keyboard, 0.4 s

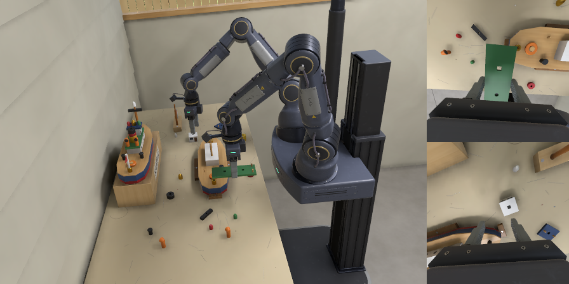R -155 827 1542, 0 100 0, 19 0 98, 58. L 9 774 1107, 0 100 0, -3 0 100, 57. Base. Camera 914, -4 51 86, 100 8 0

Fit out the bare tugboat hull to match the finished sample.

R> a13 f23 w33 q13 L> a26 r14 w75 e28 x13
